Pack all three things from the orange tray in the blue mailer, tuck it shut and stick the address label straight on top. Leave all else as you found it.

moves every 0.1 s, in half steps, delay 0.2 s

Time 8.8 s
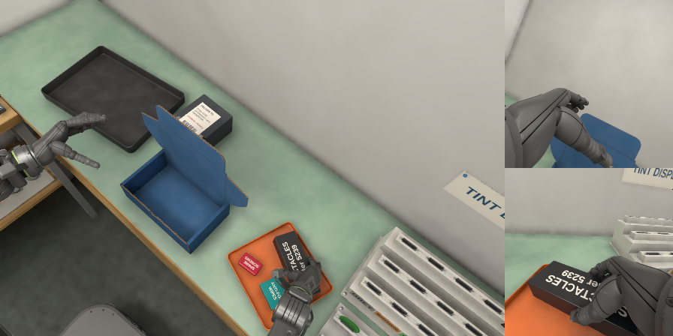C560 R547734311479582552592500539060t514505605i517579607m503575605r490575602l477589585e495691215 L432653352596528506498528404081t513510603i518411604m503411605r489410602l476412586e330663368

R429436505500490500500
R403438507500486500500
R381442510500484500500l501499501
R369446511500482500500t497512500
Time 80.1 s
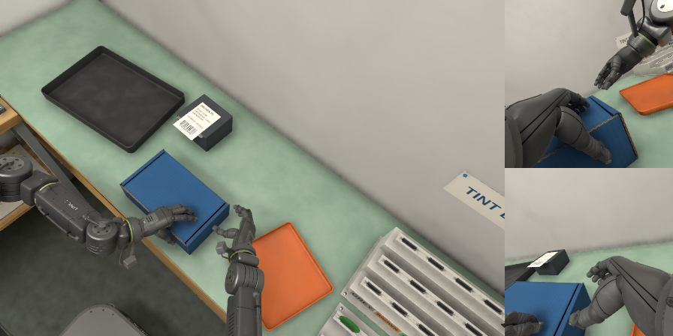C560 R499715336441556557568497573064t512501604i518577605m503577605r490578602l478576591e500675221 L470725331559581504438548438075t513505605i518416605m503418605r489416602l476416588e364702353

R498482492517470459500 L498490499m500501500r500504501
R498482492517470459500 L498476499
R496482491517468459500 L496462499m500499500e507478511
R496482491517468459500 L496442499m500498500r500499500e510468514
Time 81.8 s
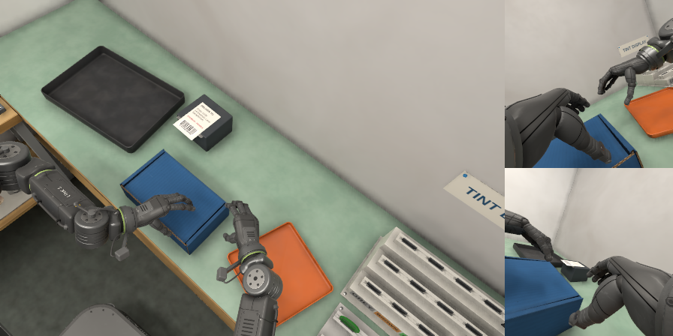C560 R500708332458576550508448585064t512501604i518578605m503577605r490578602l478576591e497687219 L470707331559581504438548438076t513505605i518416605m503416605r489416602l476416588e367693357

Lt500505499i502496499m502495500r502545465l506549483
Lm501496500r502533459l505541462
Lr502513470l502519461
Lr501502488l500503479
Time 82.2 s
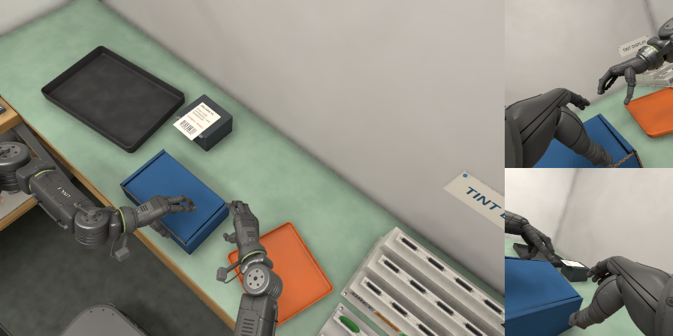C560 R500708332458576550508448585064t512501604i518578605m503577605r490578602l478576591e497687219 L470707331559581504438548438081t513509604i519414605m505413605r490454588l480449590e367693357

Lr500500497
R498498499500498498500t500504500i500497500m500497500r500497500l499497500 L495498505t500497501i500504501m500504500r500500496l500499497
R498496499501496494500t500509500i500492500m500491500r500491500l499491500 L489498523504500499500t500492501i500509500m500510500
R497494497503490489500t500512500i500489500m500488500r500488500l499489500 L483498547506502501500t500489501i500511500m500513500
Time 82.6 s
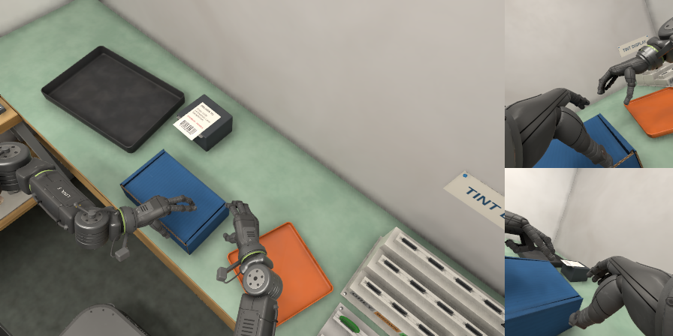C560 R500708332458576550508448585064t512501604i518578605m503577605r490578602l478576591e497687219 L470707331559581504438548438081t513510603i520412605m505411605r492467559l482468553e367693357

R497490497508486482500t500512500i500489500m500488500r500488500 L472498581509504502500t500488500m500512500
R497488495510480475500t500501500i500499500m500499500r500495500l500500499 L463498608511504503500t500489500i500509499m500512500e425466537
R498486492511478470500t501508499i499496499m500498499r500495500l500499500 L457498628513504503500t500489500i500512500m500512500e414460537
R498486490511476470500t500501500i500497500m500497500l500498500 L453498637515506504500t500486500i500513500m500512500
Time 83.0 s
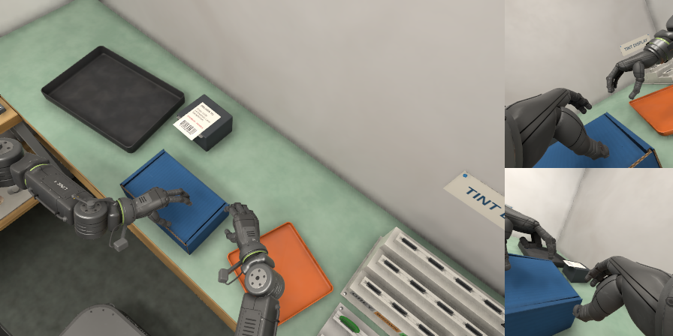C560 R500708331460577549501446584039t513513605i518566606m503565605r490565602l477564592e497687220 L467707338558581506437550441060t513498605i520424605m505425605r492467555l482467550e362692359

R498488490510478473500t500504500i500495500m500495500 L452498641515506504500t500488500i500511500m500510500
R498490492509482479500t500503500i500498500m500499500 L451496644515506504500t500496500i500501500m500501500
Rt501516497i500492499m500497499 L451496644515506504500t500493499i500503500m500504499r500499498l501500498e428458518
Rt500502500i500498500m500499500 L451496644517504504500t500498500m500502500r500499500l501500500e440454515
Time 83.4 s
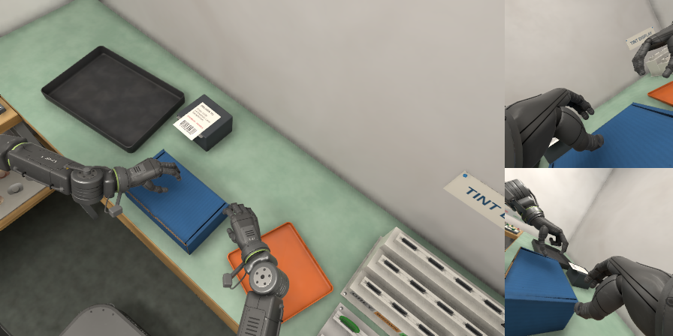C560 R500706330465579550484443580035t513516604i518563605m503563605r490562602l477563592e497688221 L461707357557582510434552446035t513485605i520438605m505437605r492467555l482467550e349686364

Rt500507499i500495500m500496500 L451498644517504504500e449460510
Rt499493501i500502500m500500501 L453500637517504504500t500494499i500505500m500504500r500500499l500500499e461464508
Ri500502500 L462508616515506504500t499500500i500501500m501500500r500500501l500500501
L479516590515506504500t500501500i500499500m500499500
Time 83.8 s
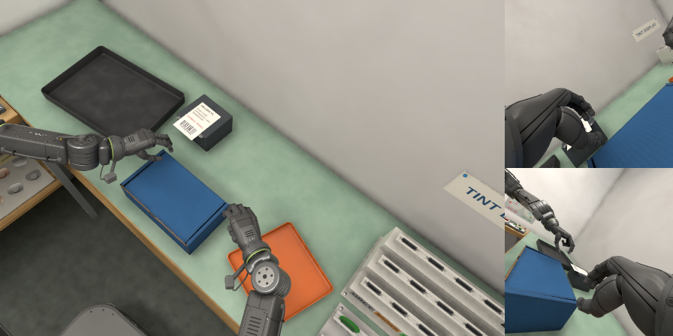C560 R501705330467580550477442578023t513524604i518558605m503560605r490561602l477563592e497688221 L453707382555582516431555453028t513481605i520440605m505440605r492466555l482467549e338679367

L503532561515506504500
L523540542515504504500i500499500
L537542534514504505500
L539534532511502503500
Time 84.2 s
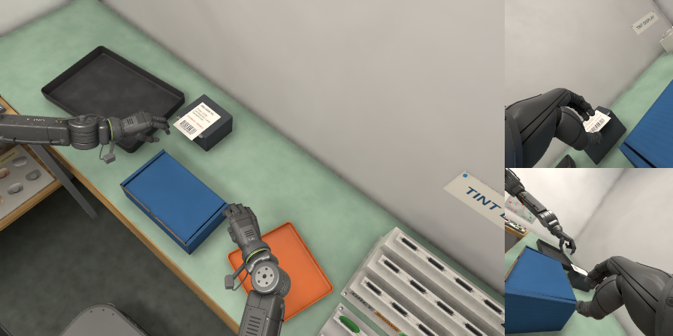C560 R500705330467580550477442578030t512518604i518560605m503561606r490561602l477563592e497688221 L450710397553582521428557460028t513481604i520440605m505440605r492466556l482467550e336676367

L528522522
hold
hold
hold
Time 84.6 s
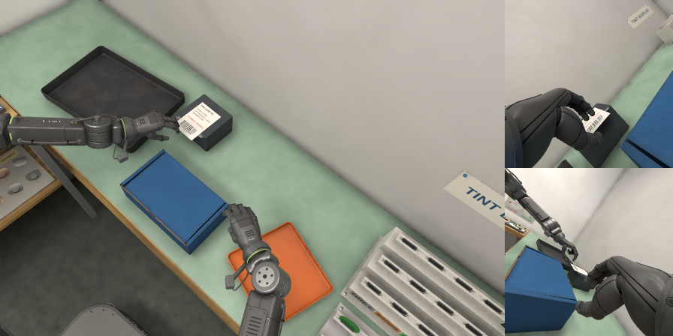C560 R501706330467580550477442578030t512518604i518560605m503561606r490561602l477563592e497688221 L456716402552582525426557465028t513481604i520440605m505440605r492466556l482467550e343679367

R498498499500500498500
hold
hold
hold
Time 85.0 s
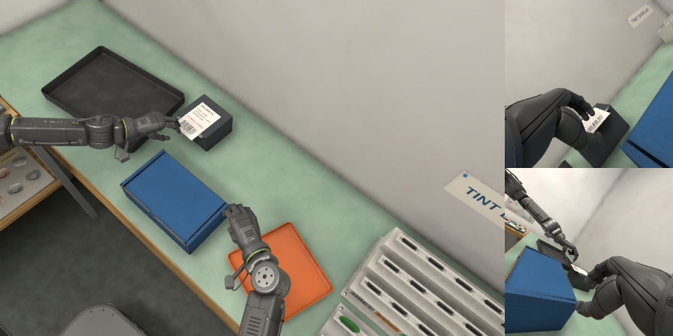C560 R500705330467580550477442578030t512518604i518560605m503561606r490561602l477563592e497688221 L456716402552582525426558465028t513481604i520440605m505440605r492466556l482467550e344680367

hold
L498500500
L503504503
L506510509
L512518514
L517522519
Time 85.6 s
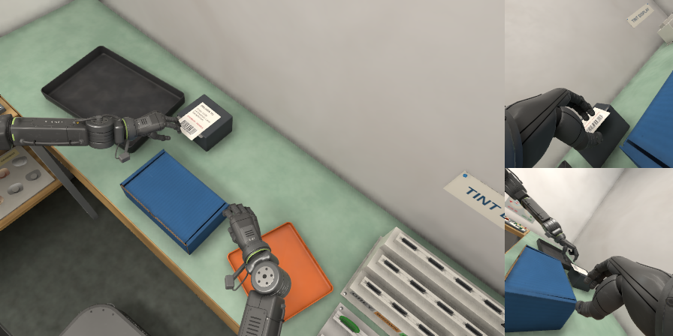C560 R501705330468580550477442578030t512518604i518560605m503561606r490561602l477563592e497688221 L457716402552582525426558465028t513481604i520440605m505440605r492466556l482467550e344680366

L520522522
L522520523
L520514522
L517510520
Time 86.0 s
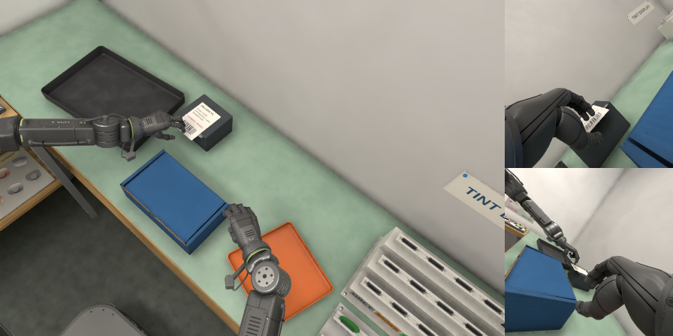C560 R501705330468580550477442578030t512518604i518560605m503561606r490561602l477563592e497688221 L460719405552582525426558465028t513481604i520440605m505440605r492466556l482467550e348681366

L514504517
R496498499 L511500512
L506498507
hold
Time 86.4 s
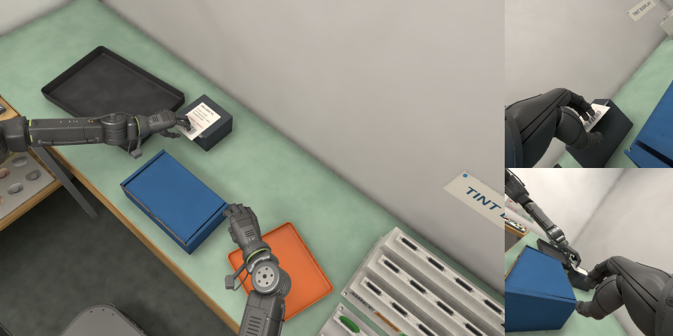C560 R501705330468580550477442578030t512518604i518560605m503561606r490561602l477563592e497688221 L463721409552582525426558465028t513481604i520440605m505440605r492466556l482467550e354681365

L498498500
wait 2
R492500508t500504500i500496500m500494499r500495500l500495500 Lt500495500i500505500m500505500
R484504518
R475508531t500504500i500496500r500495500l500495500e500504527 Lt500495500i500505500
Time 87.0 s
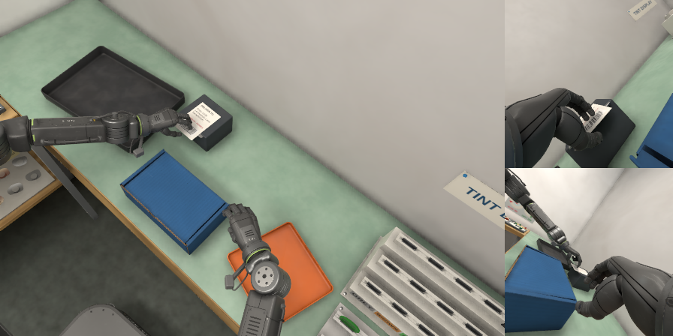C560 R501705330468580550477442578030t512518604i518560605m503561606r490561602l477563592e497688221 L464721410552582525426558465028t513481604i520440605m505440605r492466556l482467550e356681365

R467512541t500503500i500496500m500495500r500495500l500495500 Lt500496500i500505500m500505500
R460514549t500503500i500496500r500495500l500495500 Lt500496500i500505500m500505500
R457516554t500503500i500496500m500496500r500495500l500495500 L498498499t500496500i500505500
R457516554t500503500i500495500m500495500r500494500l500495500 Lt500496500i500505500m500505500
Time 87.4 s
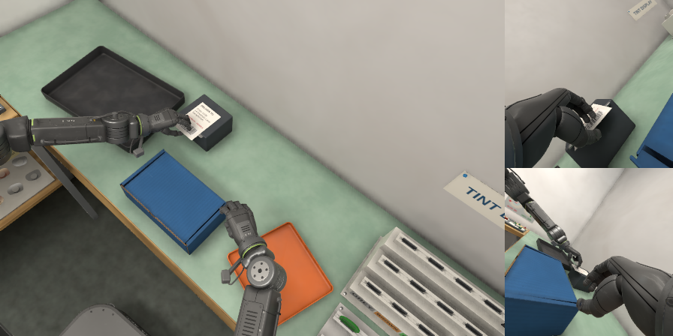C560 R498706333468580550477442578021t512522604i518556605m503555605r490556602l477558592e497688224 L464721410552582525426558465018t513476604i520446605m505445605r492466556l482467550e356681365

R459514551t500504500i500495500r500496500 L498496499t500496500i500505500m501500500
R463512544i500496500 L498496499t500499500i500501500m500501500
R472510536t500504500 L498496499t500493497i499503498m500503498r500500499l500500499
R480506521t500504500 L498494499t501487495i499505497m500505497r500500497l500500498
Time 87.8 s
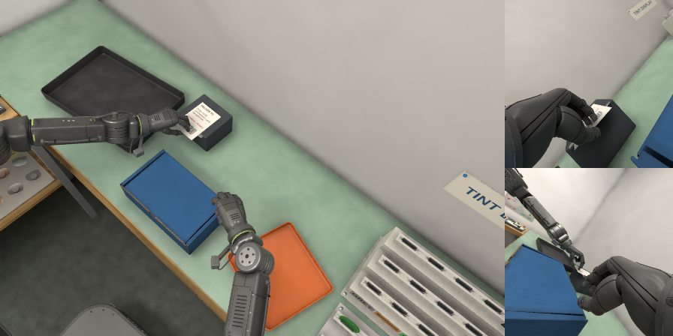C560 R492709342468580550477442578011t513526604i518550605m503549605r490549602l477551592e496691231 L464721410552582525426558465010t513473605i520451606m505449606r492466556l482467550e356681365

R488502511t500503499i500498499m500499499 L498492499t501485494i499507497m500506497
Rt500501500i500499500m501500500 L498488499t501487496l501500498
Rt500502500i500499500m500499500 L500484498r500500498l501500498
Rt501507498i500496499m500498500 L500474500r500500498
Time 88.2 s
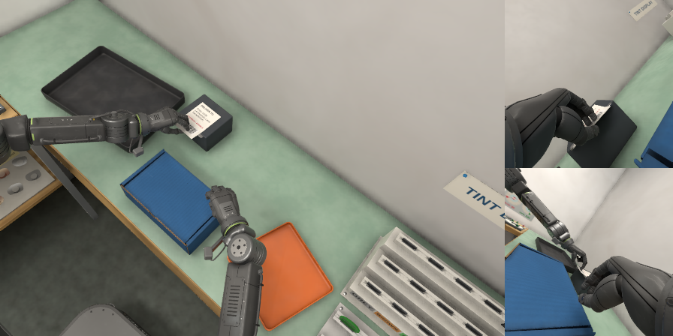C560 R488711347468580550477442578005t513530604i518548605m503548605r490548602l477550592e495692235 L464720410552582525427558465005t513469603i520451605m505451604r492466554l482467549e355680365

Rt501513495i499493497m500496498 L500464498500500498500i498509497m499505498r500500498l500500498
Rt500499501i500501501m500501501 L497448497501498496500r500500498l500500498
Ri500503501m500502501 L492434492500498492500i498509497m500503499r500500498
L488420484499496488500i499508497r500500498l500500498
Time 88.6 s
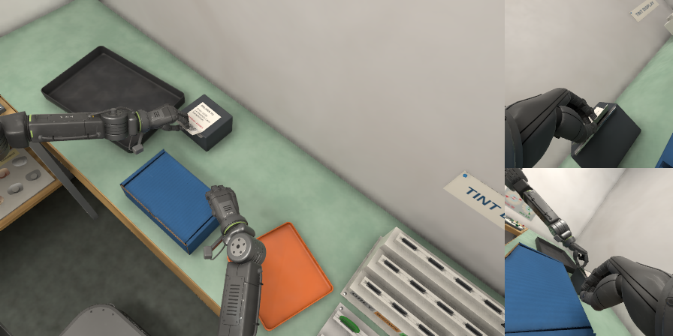C560 R488711347468580550477442578000t513536602i518544604m503546604r490548602l477550592e495692235 L464717410552581525427558465000t513465602i520452605m505454603r492466551l483467546e355677365

L484414475498496484500t501493497i499504498m500503499r500500498
L486412458500494482500m500504498l500499499e460500506
L485414440499494480500i499504499r499499499l500499499
L488424416501494479500
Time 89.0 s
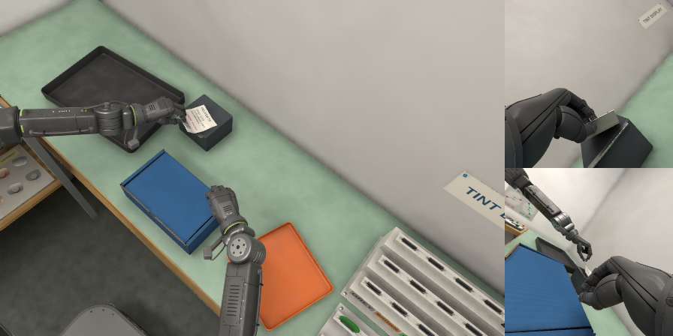C560 R488711347468580550477442578003t513531605i518547605m503547605r490548602l477550592e495692235 L463706408556579526430562463000t513464602i520456604m505454603r492466549l482467544e351675367

L489434396501494479500
L489454379499494480500
L489468369499494480500i499505498m499505498r500499499l500499499e486558487
L489484363499494480500e500560484
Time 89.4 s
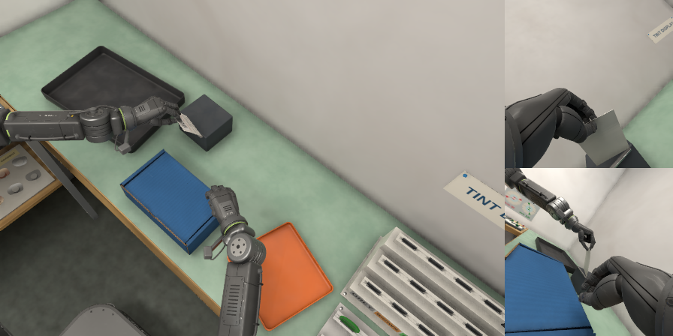C560 R488711347468580550477442578004t513531605i518547605m503548605r490548602l477550592e495692235 L462694397563572528438568461000t513464602i519455605m506455603r491466548l482466543e345678367

L491492360499494478500e509566479
L492502366499494478500e519568475
L492508374499494478500
L492514393499494480500
